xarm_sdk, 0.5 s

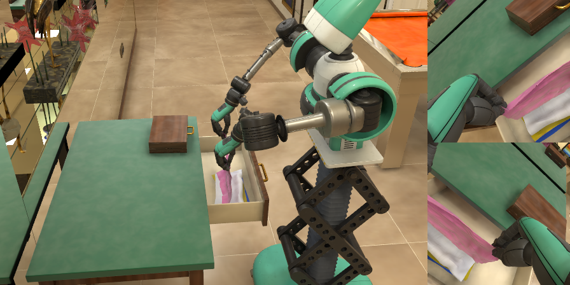R 350 -292 871, -16 5 -99, 98 11 -16, 0, tips 15 46 124, 22 53 126, 5 49 126, -13 47 121, -27 49 110. L 358 -87 867, -16 -5 -99, -98 10 16, 0, tips 14 -46 123, 22 -51 126, 5 -50 127, -13 -47 121, -27 -49 109. Base. Camera 531 1254 1806, -8 -84 -53, -100 9 0
right.set_servo_cartesian([349.5, -292.2, 870.5, -170.9, -3.7, 95.7])
right.set_gripper_position(0)
right.move_thumb(15.2, 45.7, 123.8)
right.move_index(21.8, 52.9, 126.5)
right.move_middle(5.1, 49.3, 126.1)
right.move_ring(-12.5, 47.0, 121.4)
right.move_little(-27.3, 49.4, 109.6)
left.set_servo_cartesian([357.7, -87.4, 867.0, 171.0, -3.9, -95.1])
left.set_gripper_position(0)
left.move_thumb(13.6, -45.8, 123.1)
left.move_index(21.9, -51.2, 126.0)
left.move_middle(4.6, -49.9, 126.8)
left.move_ring(-12.9, -46.8, 121.2)
left.move_little(-27.1, -49.3, 108.7)
base.move(0.0, 0.0, 0.0)

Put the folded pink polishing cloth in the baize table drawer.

right.set_servo_cartesian([309.6, -292.8, 835.4, -168.5, -3.9, 96.1])
right.move_thumb(20.4, 79.8, 104.0)
right.move_index(18.9, 27.9, 114.8)
right.move_middle(5.0, 37.0, 119.4)
right.move_ring(-12.5, 46.7, 121.1)
right.move_little(-27.3, 49.9, 109.6)
left.set_servo_cartesian([315.3, -87.7, 832.0, 168.7, -4.0, -95.4])
left.move_thumb(19.9, -77.1, 104.5)
left.move_index(18.0, -28.1, 114.3)
left.move_middle(5.5, -37.5, 119.4)
left.move_ring(-12.9, -47.1, 121.6)
left.move_little(-27.5, -49.7, 109.2)
